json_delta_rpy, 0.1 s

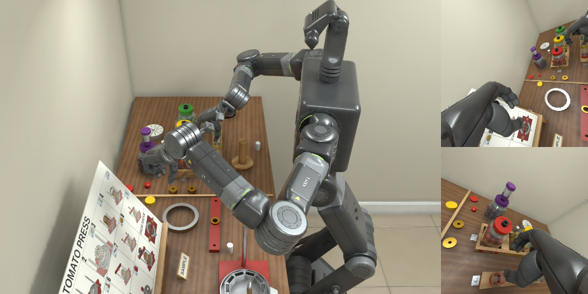R 385 -104 145, 1 1 -100, 97 -24 1, 45, tips 15 17 124, 24 77 125, 7 77 126, -10 40 66, -21 39 59. L 418 331 333, 0 0 -100, -82 57 0, 26, tips 14 -26 124, 24 -67 125, 6 -67 125, -10 -40 66, -22 -39 60. Base. Camera 111 1220 1191, 13 -77 -63, -99 -17 0

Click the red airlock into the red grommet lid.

{"right": {"position": {"x": -7.2, "y": -3.3, "z": -9.0}, "rotation": {"roll": 0.0, "pitch": 0.0, "yaw": -1.0}, "grip": 0.46}, "left": {"position": {"x": -0.3, "y": 0.2, "z": 0.0}}}
